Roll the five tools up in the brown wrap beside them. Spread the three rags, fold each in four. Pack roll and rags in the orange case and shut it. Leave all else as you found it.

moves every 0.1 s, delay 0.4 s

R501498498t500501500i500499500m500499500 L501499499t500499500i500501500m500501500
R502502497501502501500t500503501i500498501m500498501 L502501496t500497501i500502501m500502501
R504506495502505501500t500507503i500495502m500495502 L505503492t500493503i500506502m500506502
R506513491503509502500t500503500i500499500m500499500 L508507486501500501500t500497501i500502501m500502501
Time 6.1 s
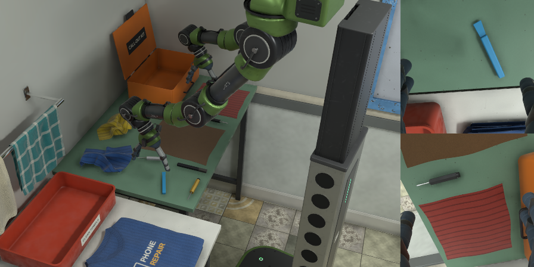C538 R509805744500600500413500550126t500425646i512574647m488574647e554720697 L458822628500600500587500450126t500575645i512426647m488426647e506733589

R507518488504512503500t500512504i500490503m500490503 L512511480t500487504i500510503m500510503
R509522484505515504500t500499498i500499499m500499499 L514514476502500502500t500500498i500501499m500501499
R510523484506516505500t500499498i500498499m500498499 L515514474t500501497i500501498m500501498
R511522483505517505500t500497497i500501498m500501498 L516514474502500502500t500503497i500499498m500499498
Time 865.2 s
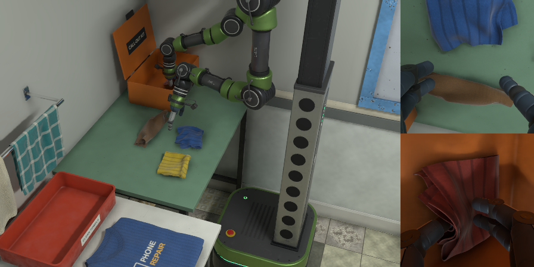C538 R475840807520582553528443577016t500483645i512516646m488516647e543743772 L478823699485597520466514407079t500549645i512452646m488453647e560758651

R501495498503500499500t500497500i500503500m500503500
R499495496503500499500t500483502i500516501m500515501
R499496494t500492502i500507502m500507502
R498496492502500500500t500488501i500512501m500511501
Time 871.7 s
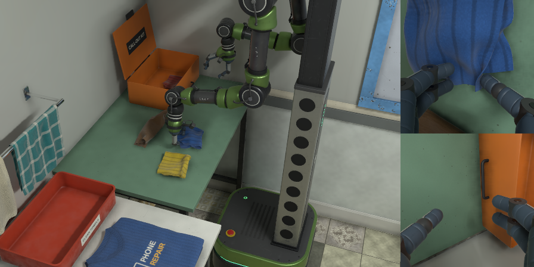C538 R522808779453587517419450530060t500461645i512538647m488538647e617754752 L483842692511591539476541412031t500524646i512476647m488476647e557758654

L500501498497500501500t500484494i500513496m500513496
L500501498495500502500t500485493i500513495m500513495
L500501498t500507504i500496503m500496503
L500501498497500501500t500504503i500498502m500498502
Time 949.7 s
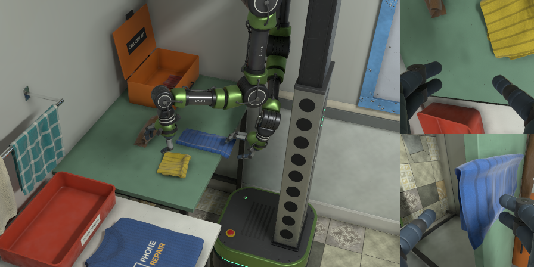C538 R543848680424559528445419520077t500452646i512547647m488547647e589756741 L463810641464588530568547443061t500540646i512461647m488461647e554758655

R495500503t500495500i500505500m500505500
R490500505m500505500
R486499506t500496500i500504500m500504500
R484499506
R484500507
R484500506
R484500507
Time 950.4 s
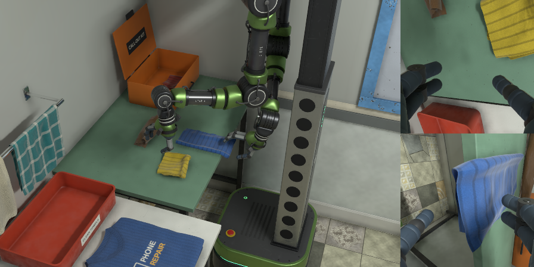C538 R541848681424559528445419520085t500449646i512550647m488550647e589756742 L463810641464588530568547443061t500540646i512461647m488461647e554758655

R484500506
R485500507
R487500505
R490500504t500502500i500498500m500498500
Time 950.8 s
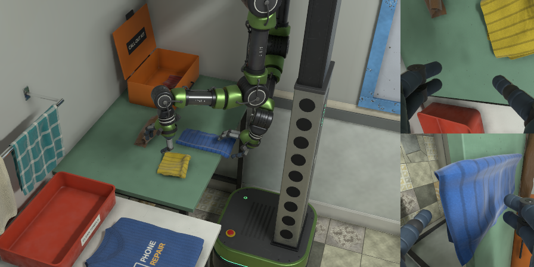C538 R535848684424559528445419520088t500447646i512552647m488552647e588756743 L463810641464588530568547443061t500540646i512461647m488461647e554758655

Rt500505500i500496500m500496500
R500498501t500502500i500498500m500497500
R503497500t500502500i500499500m500498500
R505497500t500509500i500493500m500493500
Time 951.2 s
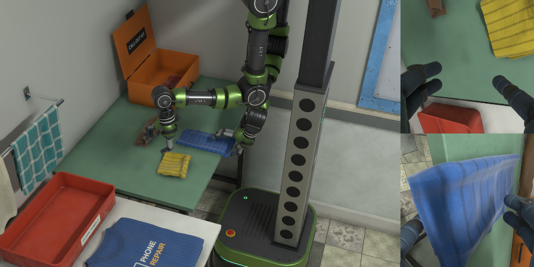C538 R530848686424559528445419520088t500447646i512552647m488552647e587756743 L463810641464588530568547443061t500540646i512461647m488461647e554758655

R505497499t500501500i500500499m500499500
R506497499t500507500i500494500m500494500
R506497499t500500499i500498500m500499500
R506498499500500499500t500506499i500495500m500496500
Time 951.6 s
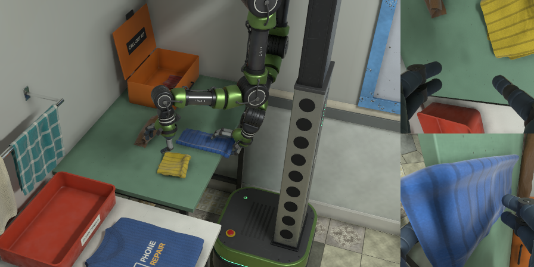C538 R528848686424559528445419520083t500450646i512550647m488549647e587756744 L463810641464588530568547443061t500540646i512461647m488461647e554758655

R506498499t500501500i500498500m500498500
R506498499t500505500i500496500m500496500
R506497499t500501500
R506497499t500506500i500496500m500496500
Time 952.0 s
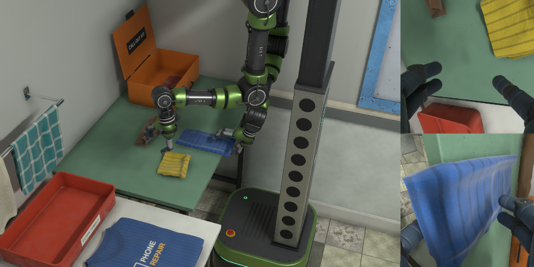C538 R530847685424559528445419520071t500456645i512544647m488544647e587757744 L463810641464588530568547443061t500540646i512461647m488461647e554758655

R506497499499500499500t500502500
R506497499t500505500i500496500m500496500
R505496499t500512498i500490499m500490499
R505496498t500505500i500495500m500495500
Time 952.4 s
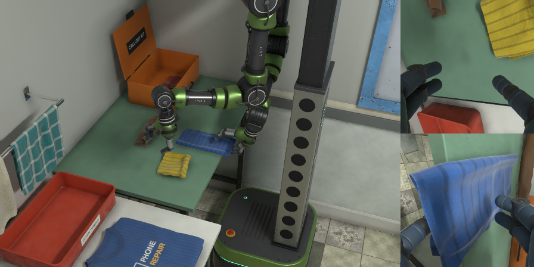C538 R532846685425560528444420520065t500460645i512541647m488541647e588757744 L463810641464588530568547443061t500540646i512461647m488461647e554758655

R505496499i500495500m500495500
R504495499500500499500t500503500i500497500m500497500
R503495500t500501500i500497500
R502494500t500505499i500496499m500496499
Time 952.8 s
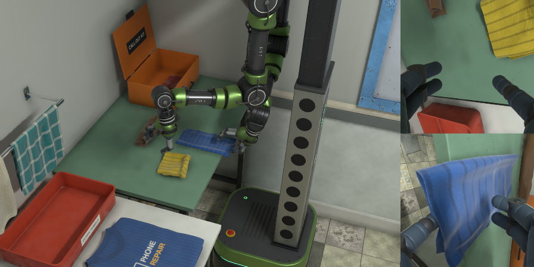C538 R534845684425561527443420521048t500469645i512534646m488534646e588757745 L463810641464588530568547443061t500540646i512461647m488461647e554758655

R502495500t500500501i500498500m500498500
R502496500t500504500i500497500m500497500
Rt500498501i500500501m500500501
hold
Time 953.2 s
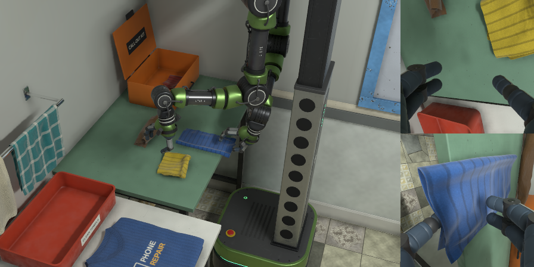C538 R535844684426561527442421521043t500470645i512531646m488531646e589757746 L463810641464588530568547443061t500540646i512461647m488461647e554758655

Ri500501500m500501500
Rt500499500
hold
R501500501500500499500t500504500i500496500m500496500
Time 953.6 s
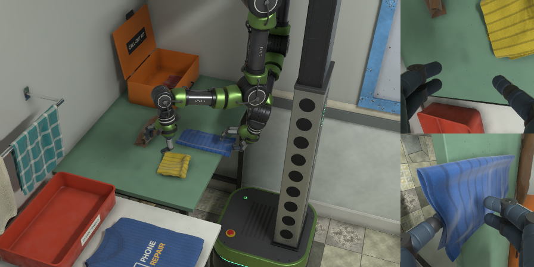C538 R535842683426561527442421521041t500471646i512529647m488529647e589757747 L463810641464588530568547443061t500540646i512461647m488461647e554758655

R500500501499500497500t500506498i500496499m500496499
R500500501498500495500t500503500i500497500m500497500
Rt500506498i500496499m500496499
R500500501499500497500t500511497i500492498m500492498
R500500501498500497500t500503501i500496501m500496501
R501500500498500495500t500500502i500498501m500498501
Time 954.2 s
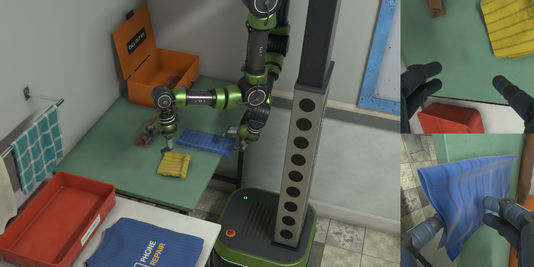C538 R535842683427563527441422521035t500474645i512526646m488526646e589757747 L463810641464588530568547443061t500540646i512461647m488461647e554758655

R502500500498500496500t500503500i500497500m500497500
R501500500499500497500t500502500i500498500m500498500
R502501501499500496500t500504500i500496500m500496500
R502501500498500495500i500497501m500497501
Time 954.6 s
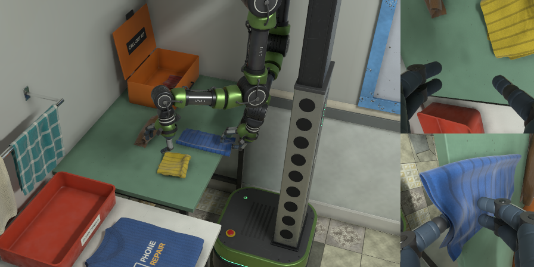C538 R535843684430567525437426523023t500480644i512521646m488521646e589757748 L463810641464588530568547443061t500540646i512461647m488461647e554758655

Rt500503501i500496501m500496501
R501500500499500497500t500502499i500498499m500498499
R501500501499500496500t500509496i500492497m500492497
R501499501498500495500t500504500i500495500m500495500
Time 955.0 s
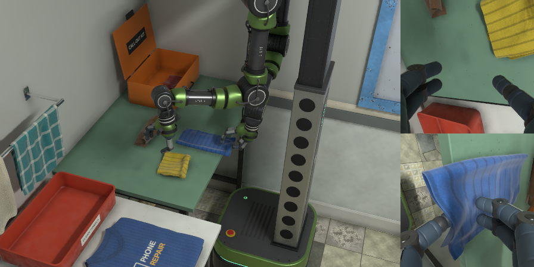C538 R535843683434571524433430524018t500483645i512518646m488518646e589757748 L463810641464588530568547443061t500540646i512461647m488461647e554758655

R502500500498500496500t500501502i500497501m500497501
R503501500t500500502i500498501m500498501
Rt500503501i500496501m500496501
Rt500505500i500495500m500495500
